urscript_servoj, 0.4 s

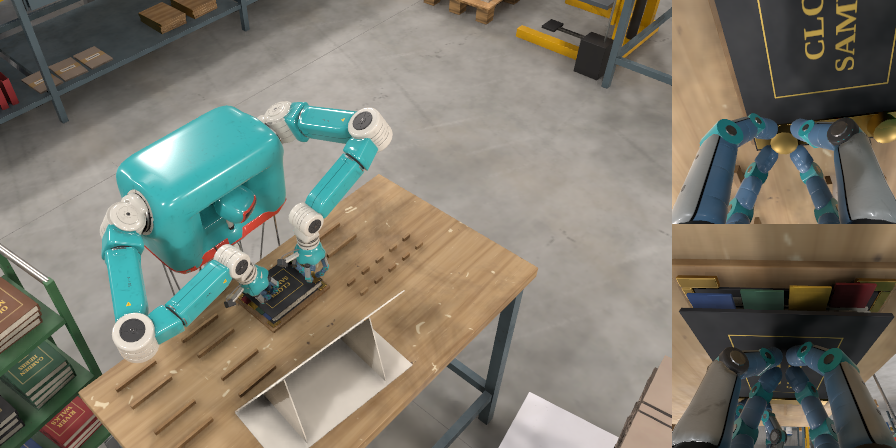R joints 65 46 -64 132 75 -73 -40, 310 -59 57, 1 41 -91, -72 64 28, 9, tips 0 -11 123, 12 0 123, 0 11 123, -12 0 123. L joints 106 36 -101 115 -81 62 -50, 351 67 57, 0 0 -100, -80 -59 0, 20, tips 0 17 123, 17 0 122, 0 -16 122, -17 0 122. Torso joints 430. Base. Camera 1316 -731 1494, -52 48 -71, 71 70 -4
servoj([1.1322, 0.8084, -1.1233, 2.3037, 1.3057, -1.2691, -0.6954]) # right
rq_move(236) # right
set_thumb([0.000, -0.011, 0.123]) # right
set_index([0.012, 0.000, 0.123]) # right
set_middle([0.000, 0.011, 0.123]) # right
set_ring([-0.012, 0.000, 0.123]) # right
servoj([1.8575, 0.6368, -1.7642, 2.0062, -1.4069, 1.0777, -0.8650]) # left
rq_move(215) # left
set_thumb([0.000, 0.017, 0.123]) # left
set_index([0.017, 0.000, 0.122]) # left
set_middle([0.000, -0.016, 0.122]) # left
set_ring([-0.017, 0.000, 0.122]) # left
set_torso([0.430])
set_base([0.000, 0.000, 0.0000])

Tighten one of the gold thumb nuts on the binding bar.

servoj([1.1249, 0.8056, -1.1306, 2.2980, 1.2982, -1.2658, -0.6989]) # right
rq_move(223) # right
set_thumb([0.000, -0.018, 0.125]) # right
set_index([0.017, 0.000, 0.126]) # right
set_middle([0.000, 0.011, 0.124]) # right
set_ring([-0.011, 0.000, 0.123]) # right
servoj([1.8733, 0.6414, -1.7637, 2.0081, -1.3880, 1.0775, -0.6835]) # left
rq_move(214) # left
set_thumb([0.000, 0.017, 0.122]) # left
set_middle([0.000, -0.017, 0.122]) # left
